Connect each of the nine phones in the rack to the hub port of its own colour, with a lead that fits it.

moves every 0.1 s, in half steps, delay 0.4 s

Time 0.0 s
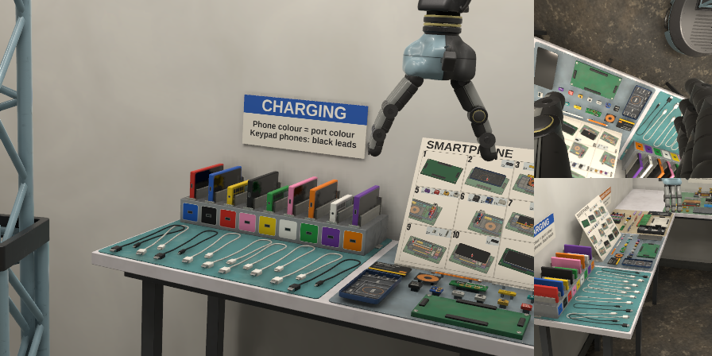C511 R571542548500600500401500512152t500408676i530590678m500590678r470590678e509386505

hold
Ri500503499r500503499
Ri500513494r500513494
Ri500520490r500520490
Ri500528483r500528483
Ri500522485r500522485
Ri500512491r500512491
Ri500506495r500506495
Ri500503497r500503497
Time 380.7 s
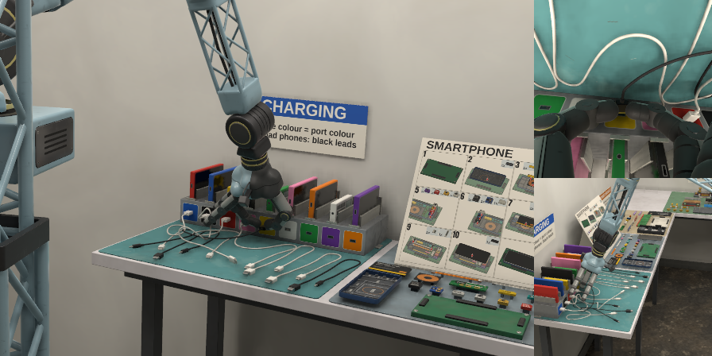C511 R506613674514591538406499535008t500482659i530627655m500513661r470627655e454451609

R501500504
R503500504498500500500
R503500505
hold
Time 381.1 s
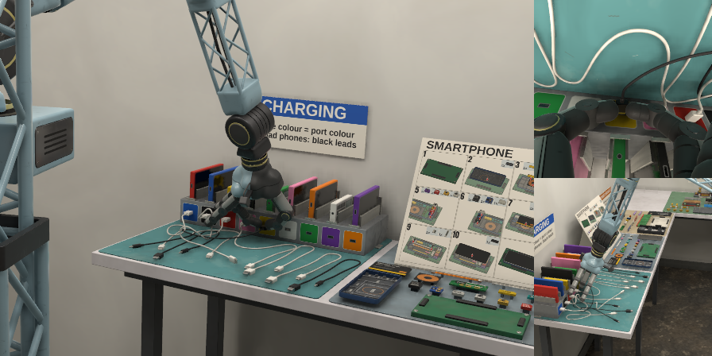C511 R506614675515591539407500536008t500482659i530627655m500513661r470627655e454451609

hold
hold
hold
R503500504498500500500
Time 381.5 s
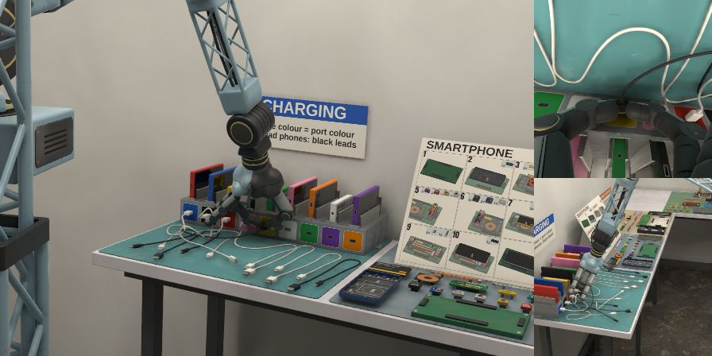C511 R506614675514591538406500535008t500482659i530627655m500513661r470627655e453451610

R503500504496500501500
R501500506496500503500
R501500506496502503500
hold
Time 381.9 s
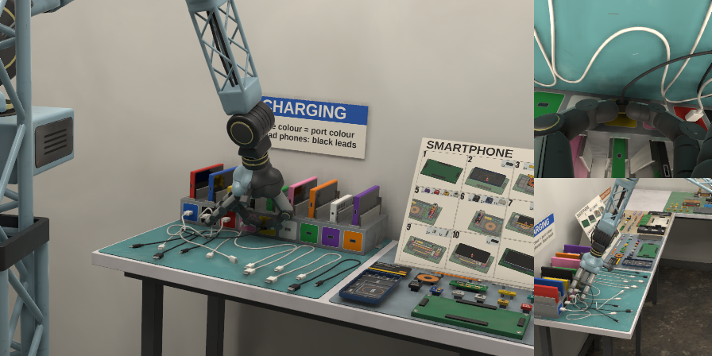C511 R506613675514591538407500535008t500482659i530627655m500513661r470627655e452451610

R503500504498500502500r500501499
R503500504500500502500r500504496
R503500504
R502500502502502498500
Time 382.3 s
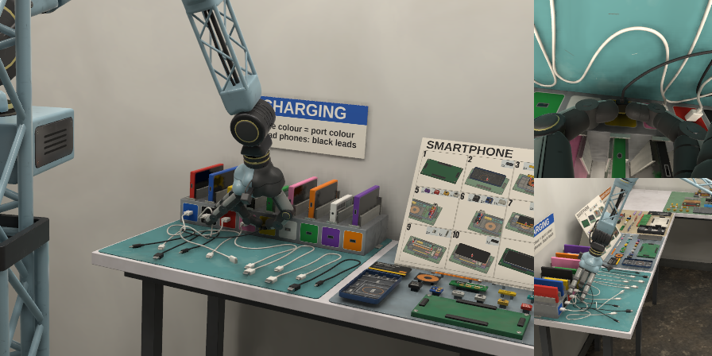C511 R506613675513593535407499536008t500482659i530627655m500513661r470627655e448452613

hold
R500500502
hold
hold
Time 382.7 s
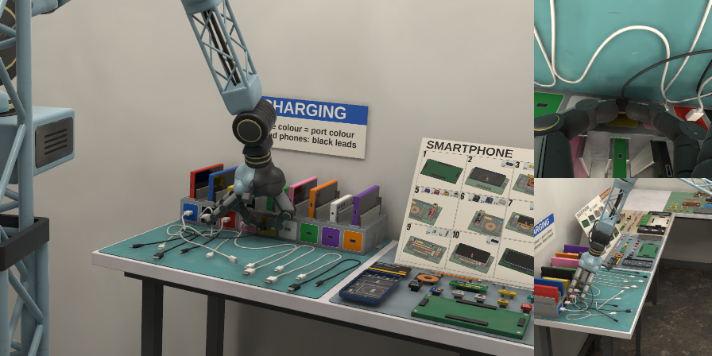C511 R506613675512593535406498535008t500482659i530627655m500513661r470629652e448453613

hold
R500498500498502502500
R500498500496502503500
R500500500494502501500
R500500502
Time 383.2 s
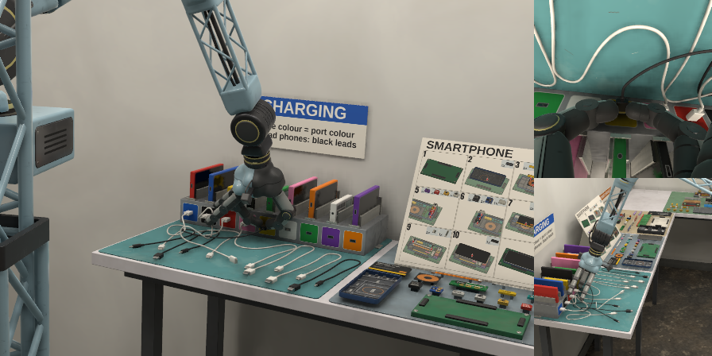C511 R506614675513592536407499536008t500482659i530627655m500513661r470631651e449452612

hold
R500500502500502502500r500494506
hold
R502500502500502502500r500493507
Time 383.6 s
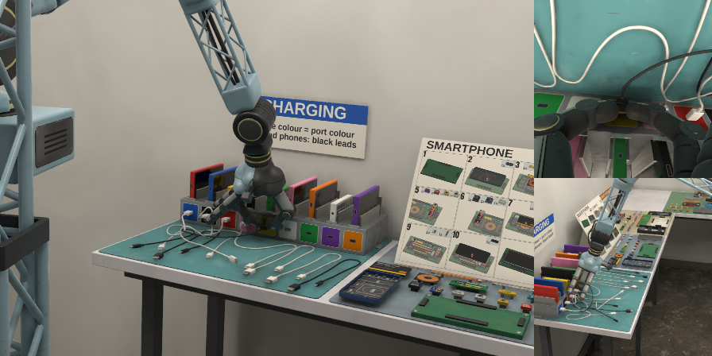C511 R506613675512593534407498536008t500482659i530627655m500513661r470631651e445453615

Rr500492507
hold
R504500501500504500500r500494505
hold
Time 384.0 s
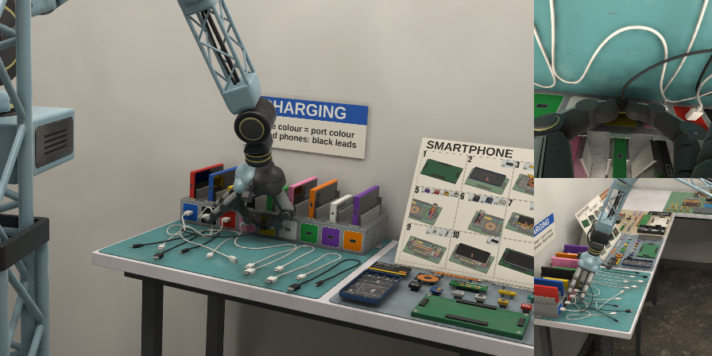C511 R506613675511594534407498536008t500482659i530627655m500513661r470630652e445454615

R504502501500504500500
R502502502
hold
hold
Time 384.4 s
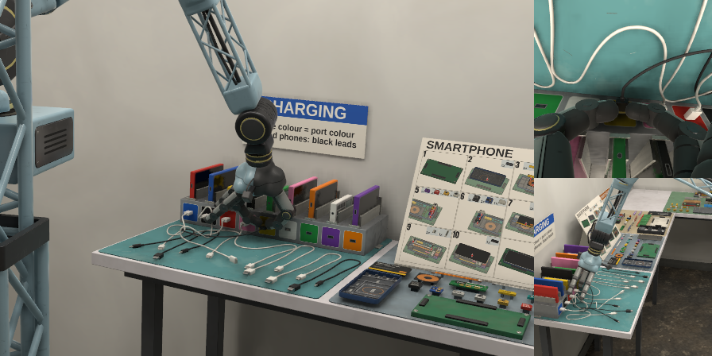C511 R506613675510593534407497535008t500482659i530627655m500513661r470628654e446454615

R502500502498504498500
hold
R502498502499504496500
hold
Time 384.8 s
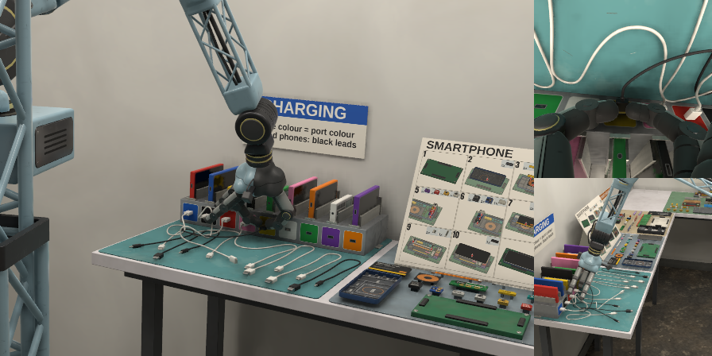C511 R506613675510593534407497535008t500482659i530627655m500513661r470627654e446454614

R502500502497504496500
hold
R502502502
hold
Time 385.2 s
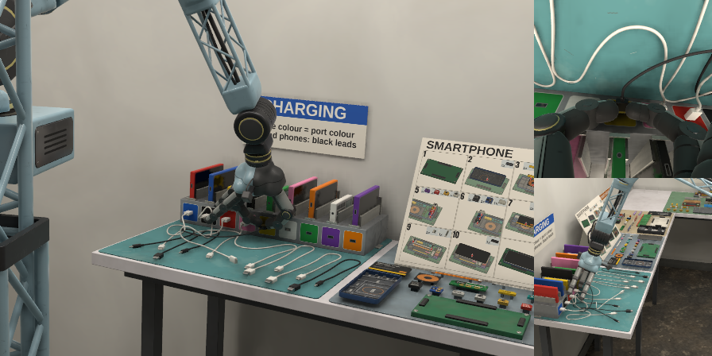C511 R506613675511593534406498535008t500482659i530627655m500513661r470627654e446453614

R502502502497504496500
hold
hold
hold
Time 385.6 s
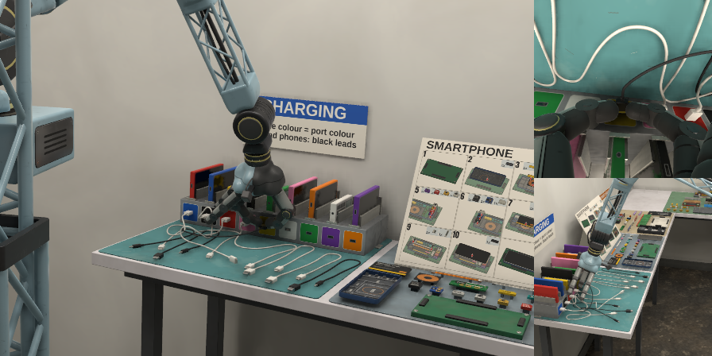C511 R506613675512593534406499535008t500482659i530627655m500513661r470627654e445453615

R502502502500504500500
hold
hold
R502502502500504502500
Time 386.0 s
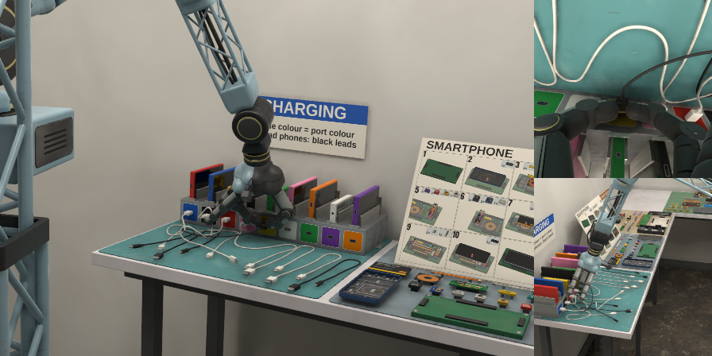C511 R506613675512594533406500535008t500482659i530627655m500513661r470627654e444454615

hold
R505502503
hold
hold
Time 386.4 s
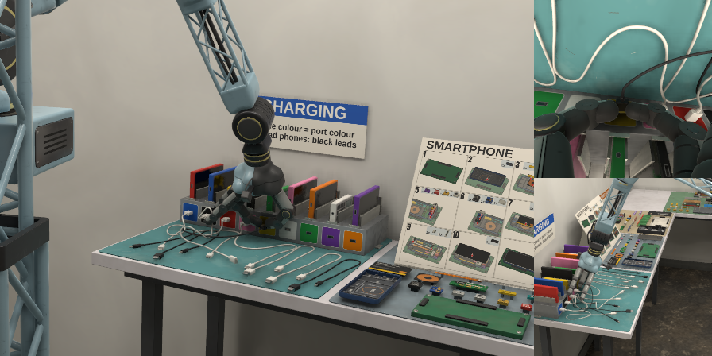C511 R506613675512593534406499535008t500482659i530627655m500513661r470626655e445453615

hold
hold
R502500502
R502500498
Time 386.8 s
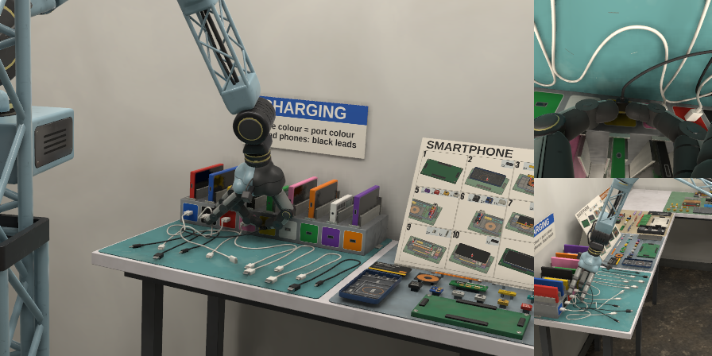C511 R506613675511593534406499535008t500482659i530627655m500513661r470626655e445454615

R501502494
R500502492498502500500
R498502492r500499502
R496502493500500500500r500499502
Rr500502498
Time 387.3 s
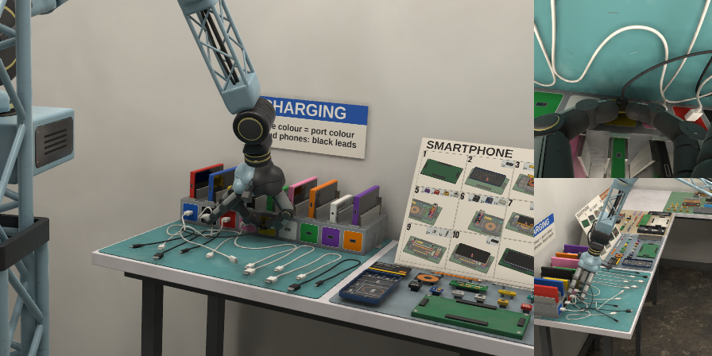C511 R506613675512593534406499535008t500482659i530627655m500513661r470626655e446453614

R501500496500500502500
Rr500503497
Rr500506495
hold
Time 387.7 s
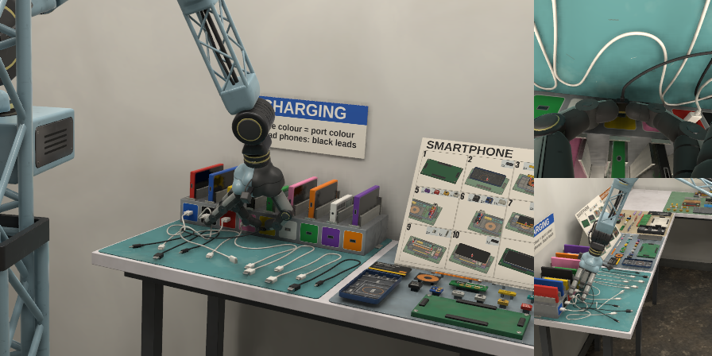C511 R506614674512594533406499535008t500482659i530627655m500513661r470625657e446453614

hold
R500498502500498498500
R501496504502498498500
R501496506502498498500
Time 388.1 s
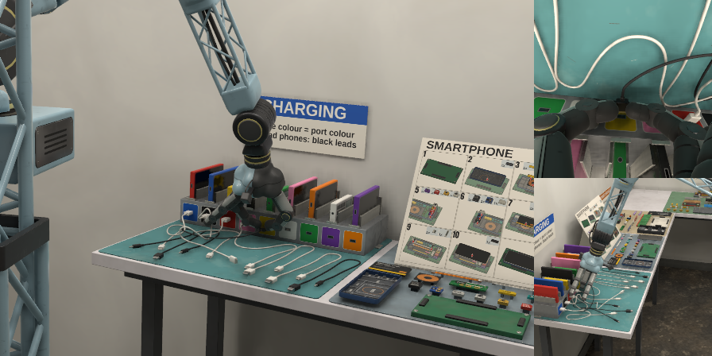C511 R506614673511594533406498535008t500482659i530627655m500513661r470624658e446453614

R503496504502498498500
R503498504
R503500504
R501502504
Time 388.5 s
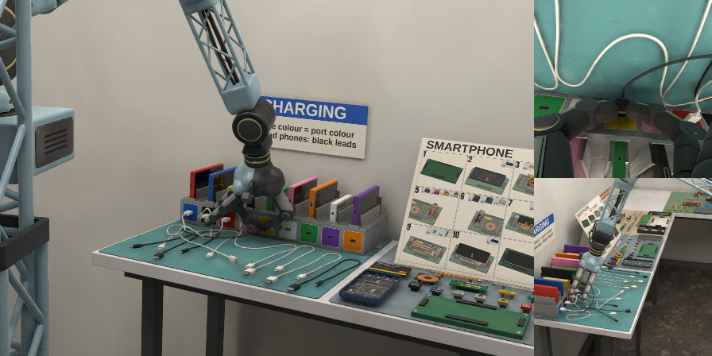C511 R506613674511593534406499534008t500482659i530627655m500513661r470628654e447452614

R501502504
hold
R502502502
R501500504
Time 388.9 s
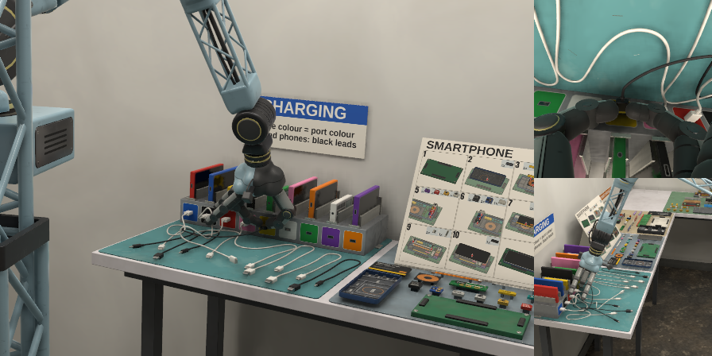C511 R506613675512593535406500533008t500482659i530627655m500513661r470628654e447453614

R501500504
hold
hold
hold
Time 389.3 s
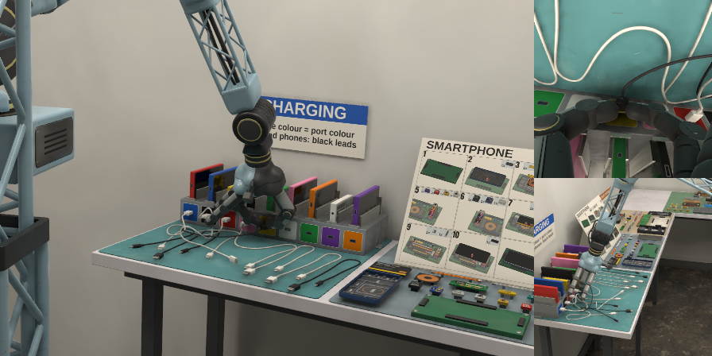C511 R506613675512593535406500533008t500482659i530627655m500513661r470628654e447453614

hold
hold
R500502502
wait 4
R501502504
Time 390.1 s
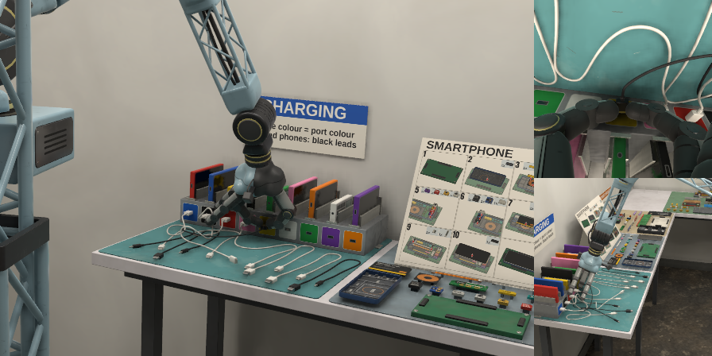C511 R506613675512593535406500533008t500482659i530627655m500513661r470628654e447453614

hold
hold
hold
hold
R500502502
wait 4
R501502504
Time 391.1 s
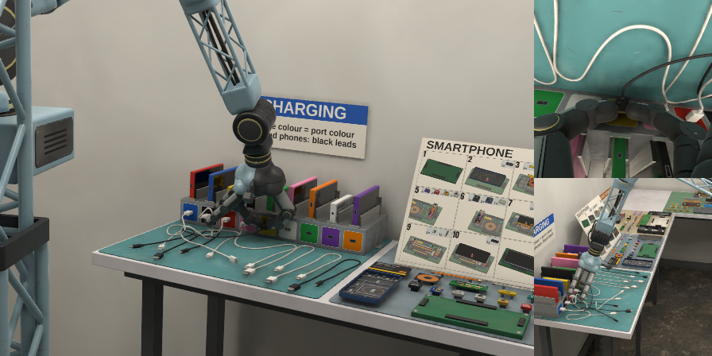C511 R506613676512593535406500533008t500482659i530627655m500513661r470628654e447453614

hold
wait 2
R499500494
R495500487498500500500
R491492477e509482486
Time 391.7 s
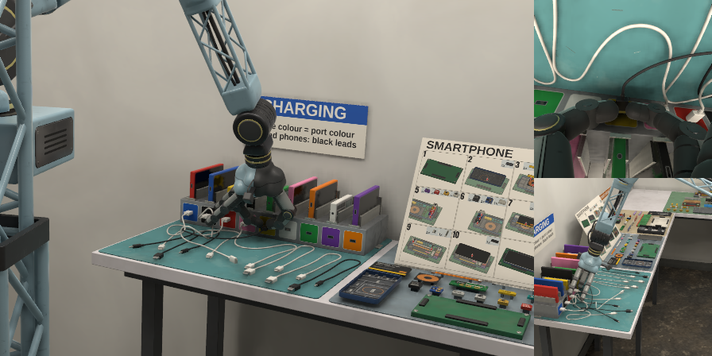C511 R507614676512593535406500533008t500482659i530627655m500513661r470628654e447453614

R488484474500502500500e512472477
R489478466500508502500e500468482
R488478462497516505500e482470492
R491482465495526505500e468478503
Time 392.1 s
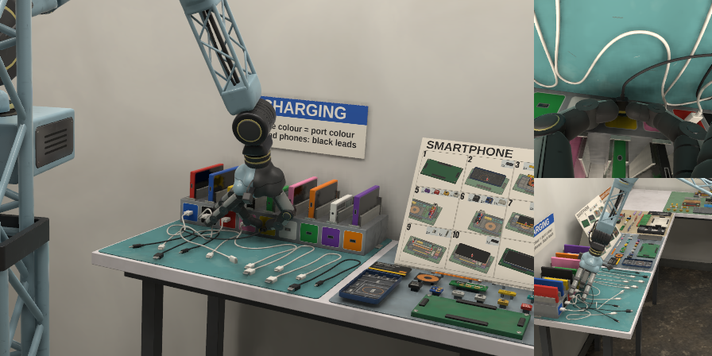C511 R505613673512593534406500533008t500482659i530627655m500513661r470628654e448452613

R493488467495534507500e455486511
R494490471497538507500e449492519
R494492471497538505500e445498522
R494496473495538503500e444502524
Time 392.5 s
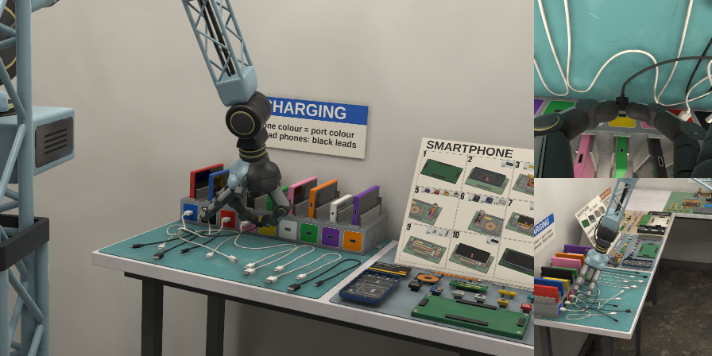C511 R503609666513594531410498544008t500482659i530627655m500513661r470628654e446445610

R494498473495540503500e444508524
R495498475496540503500e442510525
R495500475498540502500e442514527
R497502476498540502500e442518527
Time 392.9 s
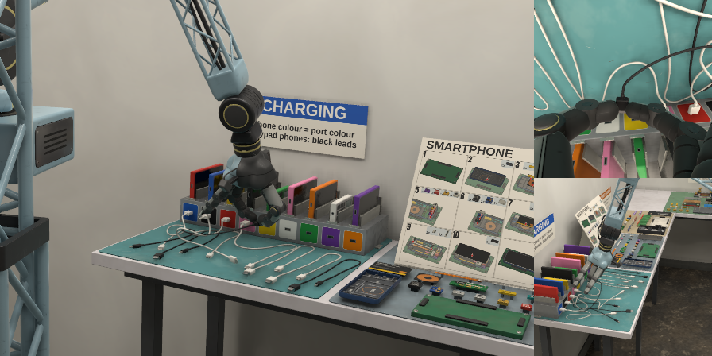C511 R502607659517595525427496568008t500482659i530627655m500513661r470628654e435444614

R497504476498540500500e444522526
R497504476498540500500
R497506476500542500500
R497510476500542498500
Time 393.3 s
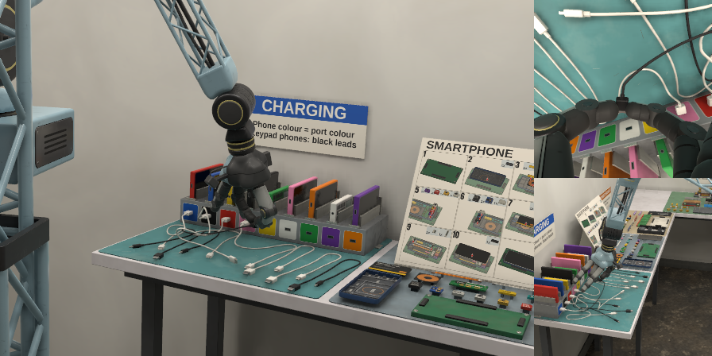C511 R501607654521596518451495587008t500482659i530627655m500513661r470628654e424446619

R497512478499540496500
R495516478501538496500
R497522478502536498500
R500528482502530498500
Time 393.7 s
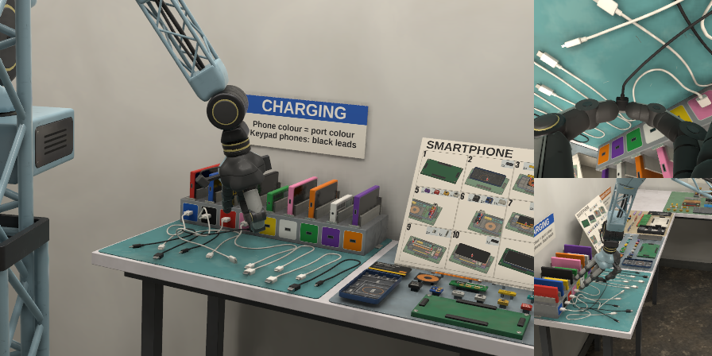C511 R501608648526596510480495598008t500482659i530627655m500513661r470628654e413452624

R499534486500520498500
R500534490500510498500
R499528496e515516505
R500522498
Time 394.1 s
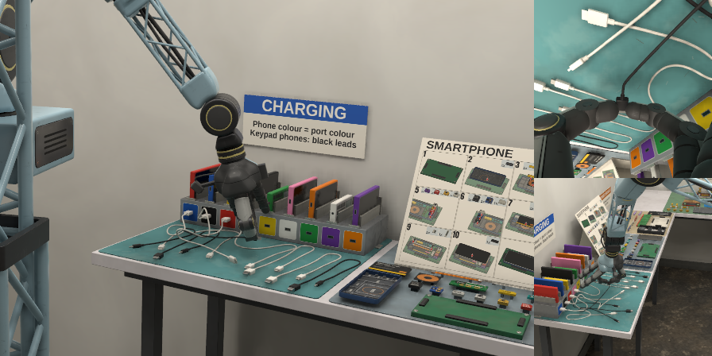C511 R500613644529596504506494600008t500482659i530627655m500513661r470628654e404460629

R500516500
hold
hold
hold
